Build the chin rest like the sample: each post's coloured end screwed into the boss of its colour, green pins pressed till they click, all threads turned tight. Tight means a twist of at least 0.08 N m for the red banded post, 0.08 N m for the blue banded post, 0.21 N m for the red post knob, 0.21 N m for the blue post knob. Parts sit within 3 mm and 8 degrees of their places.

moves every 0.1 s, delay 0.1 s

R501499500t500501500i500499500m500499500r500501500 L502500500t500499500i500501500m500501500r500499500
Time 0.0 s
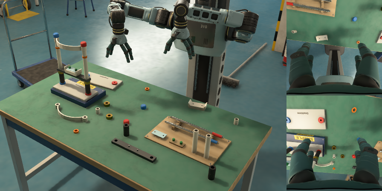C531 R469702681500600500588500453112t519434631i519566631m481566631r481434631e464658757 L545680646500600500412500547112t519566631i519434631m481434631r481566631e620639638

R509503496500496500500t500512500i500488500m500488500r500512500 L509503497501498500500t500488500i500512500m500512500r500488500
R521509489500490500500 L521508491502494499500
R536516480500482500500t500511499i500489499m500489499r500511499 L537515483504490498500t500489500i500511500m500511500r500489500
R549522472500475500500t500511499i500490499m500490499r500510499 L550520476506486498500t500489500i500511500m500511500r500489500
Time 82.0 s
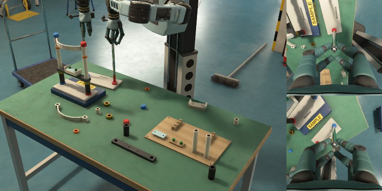C531 R420689729500600500470500595009t518487631i519513630m481506629r481493629e429625805 L463689700500600500568500573009t519512631i519487631m481494628r481507628e498625633

Ri498492497 L495499496500543500500t500489495r500491496
Ri498492497r500503499 L494499497500545500500t500489496m500509496e499504500
Ri498492497 L494499498500546500500i500517493e499503500
Ri498492497 L494499499500546500500e498503501
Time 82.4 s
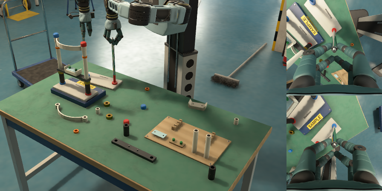C531 R420689729500600500470500595009t518487631i519513630m481506629r481493629e429626805 L461689699501600500594499533008t519512630i519488631m481495628r481506628e497627633

Ri498492497 L493500500500546500500t500490496i500516493m500508496r500492497
Ri498492497 L493500500500546501500i500515493r500493497
Ri498492497 L494500501501546501500t500491496i500514494m500506497r500494497
Ri498492497 L494500502501546500500t499491497i500513495r500494498
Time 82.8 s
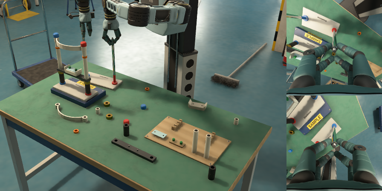C531 R420689729500600500470500595009t518487631i519513630m481506629r481493629e429625805 L458689699500600500598500481008t519513631i519488631m481494628r481506628e497628633

Ri498492497 L494500504500545500500m500505498r500495498
Ri498492497 L495500505500543500500t499492497
Ri498492497 L497500504500534501500i500512495
Ri498492497 L498500502500521500500i500511495m500504498r500496498
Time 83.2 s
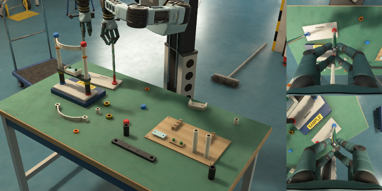C531 R420689729500600500470500595009t518487631i519513630m481506629r481493629e429625805 L456689700501600500577500436009t519513631i519488631m481494628r481507628e495630634

Ri498492497 L499500500500510500500t500492497
Ri498492497 Li500510496r500497499
Ri498492497 Lm500503499
Ri498492497
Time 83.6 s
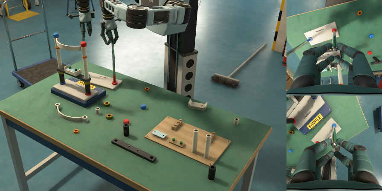C531 R420689729500600500470500595009t518487631i519513630m481506629r481493629e429625805 L456689701501600500568500426009t519513631i519488631m481494628r481507628e495631635

Rt500504499i498494498m500498499r500502499 Lt499495498i500508497r500498499
R501500500t500501500i499498500m500499500r500501500 Lt500498499i500503499m500501499r500499499
R501501500t500499500i500501500m500501500r500499500 L501501499t500501500i500499500m500499500r500501500
Rt500497500i500503500m500503500r500497500 Lt500503500i500497500m500497500r500503500
Rt500495500i500505500m500505500r500495500 Lt500505500i500495500m500495500r500505500
Rt500490500i500511500m500513501r500488501 L501500500t499517500i500483500m500481502r500518502
R502497500t500493499i500507500m500513501r500488501 L502497500t499514500i500485500m500481502r500519502
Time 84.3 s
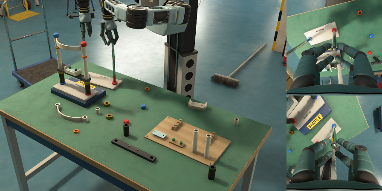C531 R419689729500600500470500595018t518483631i519517631m481510629r481489630e429626805 L456689700501600500568500426018t519518631i519484631m481490629r481511629e495631635

R502485500t500496500m500510501r500490501 L502485500m500484502
R501472501m500506501 L503473498500499501500r500509501
R496463509500498499500 L505469486498493502500m500495500
R489464520501496497500 L510474471496486504500e520483483
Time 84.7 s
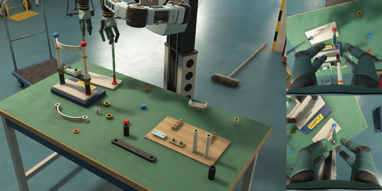C531 R419684729500600500470500595029t518477631i519522631m481522631r481478631e430625805 L456684700500600500568500427044t519530631i519470631m481472631r481528631e495630635

R480483535502493494500 L514493452493477506500e530489473
R472507547503490492500 L517512439490471507500e537496467
R467527554504489491500 L519526431489467506500e539502468
R465537557505488491500 L519531428488466506500e539506471
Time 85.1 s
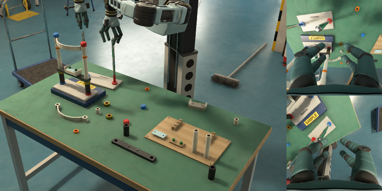C531 R413680741506600501462501593029t518477631i519522631m481523631r481478631e432625812 L459682684494599492585500447044t519530631i519470631m481470631r481529631e503626627

R466540558505488491500 L520532428487465504500
R466542558506487492500 L520533428486465503500
R466542558506487492500 L520533428485465502500
R466543558507487492500e499510500 L520533427485465501500
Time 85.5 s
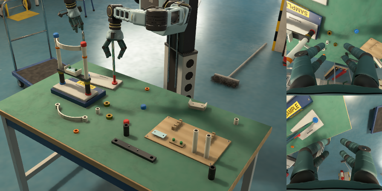C531 R401693760516598508450501586029t518477631i519523631m481523631r481478631e435632819 L465693661496597476599500483044t519530631i519470631m481470631r481529631e516628618

R466543558507487493500 L519533426485465499500
R466543557507487493500 L519534426486465498500
R467541555507488494500 L519534426486465496500
R469538551507488494500 L519534426486465495500
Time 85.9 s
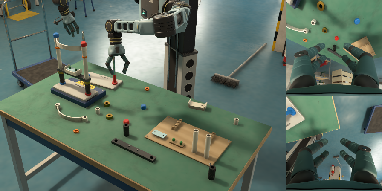C531 R390707779524595517438502579029t518477631i519523631m481523631r481478631e434636818 L470704636509592462597500523044t519530631i519470631m481470631r481529631e524633613

R475532544506490495500 L519534426486465494500
R481525534505492497500 L519533426487465493500e494514501
R488515521 L518533426487465492500
R494507510502497500500 L518533426488466491500
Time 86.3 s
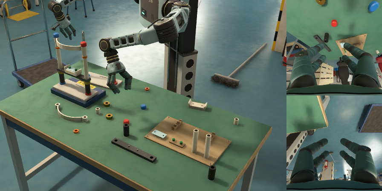C531 R382717793528593525430501572029t518477631i519523631m481523631r481478631e431640814 L476714612532585458581499559044t519530631i519470631m481470631r481529631e526638612

L518534429490467490500
L516535435492470491500
L513535453494478493500
L508533471496487496500
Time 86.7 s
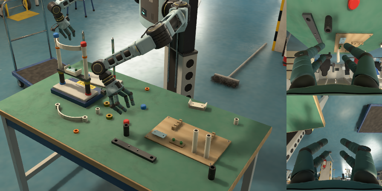C531 R381718795528592527429501571029t518477631i519523631m481523631r481478631e431641812 L481725590556576466553499585044t519530631i519470631m481470631r481530631e519645615

R502499501 L505524487
hold
hold
hold
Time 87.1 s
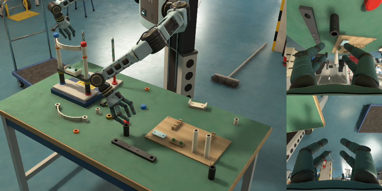C531 R381718795528592527429500570029t518477631i519523631m481523631r481478631e431640812 L483733584560573469546500589044t519530631i519470631m481470631r481530631e514653619

hold
hold
L501512500t500498500i500504500m500503500r500496500
L501524500t500490498i500515497m500514497r500485497
L502532500t500497499i500505499m500505499r500495499
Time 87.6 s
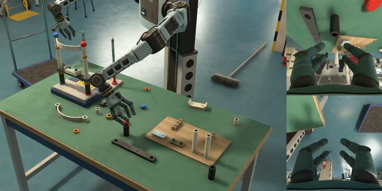C531 R381718795528592527429500571029t518477631i519523631m481523631r481478631e431641812 L483734584560573468547500588043t519530631i519470631m481470631r481529631e513653619

L501531500499500500500t500489497i500516495m500516496r500484495
L502522500t500502501i500495501m500496501r500505501
Li500494502m500495502
Lt500505502i500491502
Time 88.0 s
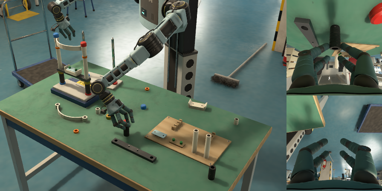C531 R381718795528592527429500571029t518477631i519523631m481523631r481478631e431641812 L483744584561573468546500589024t519522629i519481629m481482629r481517629e510660624

Lt500502501i500496501
hold
hold
L501499501t500488500i500512500m500511500r500489500
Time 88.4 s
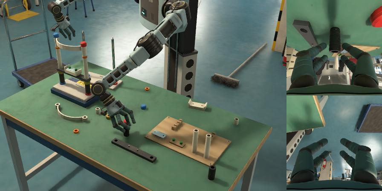C531 R381718795528592527429500571029t518477631i519523631m481523631r481478631e431641812 L483745584560573468547501588036t519526631i519474631m481475631r481525631e510661624

hold
Lt500497499i500504499m500504499r500496499
Lt500491496i500516494m500515494r500486495
Lt500481491i500529485m500526486r500475487
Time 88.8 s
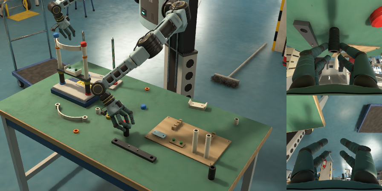C531 R381718795528592527429500571029t518477631i519523631m481523631r481478631e431641812 L483745584560573468547501588023t519520631i519480631m481483631r481517630e510661624

Lt500476488i500535480m500531481r500469482
Lm500521486r500478486
L501497501t500476489i500535480m500521487r500479487
L501484504500499500500
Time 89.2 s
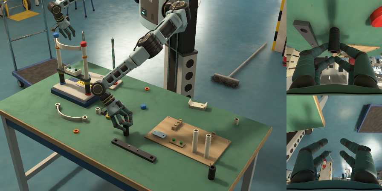C531 R381718795528592527429500571029t518477631i519523631m481523631r481478631e431641812 L483745584560573468547501588019t519517630i519482630m481495625r481506626e510661624

L500470510500496500500i500536480
L498459527500489500500
L496455545500481500500
L493454561501474500500t500477490i500535481m500520488
